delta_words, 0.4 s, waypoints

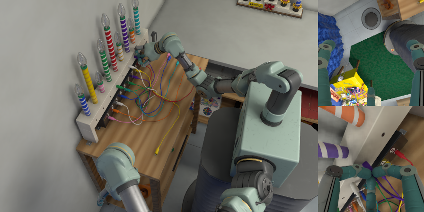R -134 1167 1125, -69 68 27, 63 74 -24, 4, tips 0 -8 129, 10 6 132, -9 6 132. L -123 941 333, 0 100 0, 27 0 96, 142, tips 0 82 147, 71 -41 147, -71 -41 147. Base. Camera 1303, -2 82 58, 100 3 0

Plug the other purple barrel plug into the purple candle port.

R right 46 up 18 near 10 tipnear 1 cw 10 tipright 2 open 16t500490504i506503501m493504501 L right 1 up 1 B500500500
